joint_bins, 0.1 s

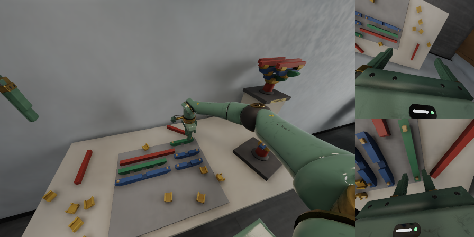R joints 82 34 -94 62 -121 88 -81, 582 -287 72, 0 -1 -100, 99 -12 0, 36. L joints 141 41 -116 90 163 -119 84, 471 249 440, 0 0 -100, 0 100 0, 110. Torso joints 351. Base. Head -23 38. Camera 141 -34 600, 73 -31 -62, -39 -92 0

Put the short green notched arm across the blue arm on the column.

126 126 128 124 128 126 128 83 128 128 128 128 128 128 128 255 128 128 128 128 128 128
